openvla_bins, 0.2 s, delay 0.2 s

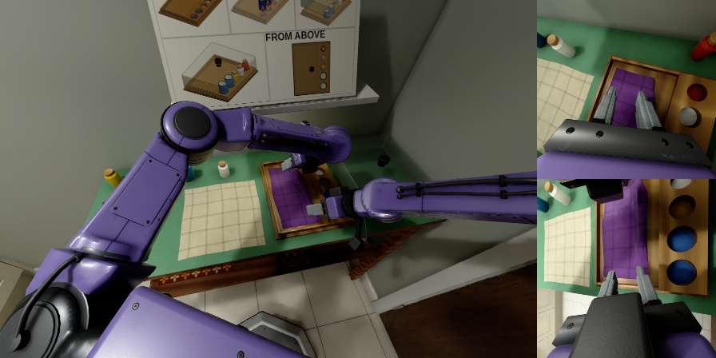R 140 86 584, -43 21 88, 89 -7 45, 36. L 75 -43 693, -42 20 88, 89 -8 45, 36. Base. Head 19 50. Camera 583, 0 -64 -77

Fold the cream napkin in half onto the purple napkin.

117 130 125 132 113 102 97 101 140 117 131 113 102 97 128 128 128 128 128
